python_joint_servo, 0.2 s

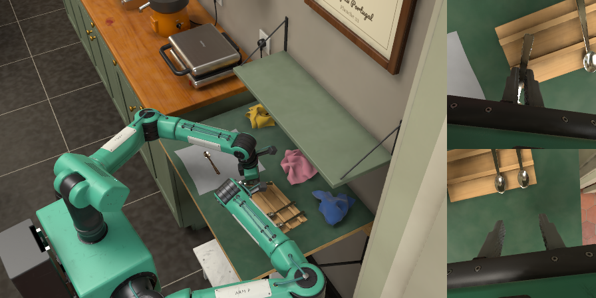R joints 93 28 -91 118 68 -91 94, 543 -55 121, 41 -3 -91, -6 -100 0, 51. L joints 81 30 -83 90 77 -82 28, 670 100 57, 18 -11 -98, -52 -85 0, 9. Torso joints 540. Base. Camera -40 -861 1504, 36 59 -72, 83 -56 -5
right.servo_j([1.623, 0.486, -1.592, 2.057, 1.185, -1.581, 1.634])
right.gripper.move(0.051)
left.servo_j([1.416, 0.520, -1.442, 1.568, 1.337, -1.431, 0.489])
left.gripper.move(0.009)
torso.move(0.540)
base.move(0.000, 0.000, 0.000)

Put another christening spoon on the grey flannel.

right.servo_j([1.618, 0.469, -1.595, 1.989, 1.200, -1.557, 1.589])
left.servo_j([1.416, 0.602, -1.444, 1.610, 1.382, -1.410, 0.309])
left.gripper.move(0.004)
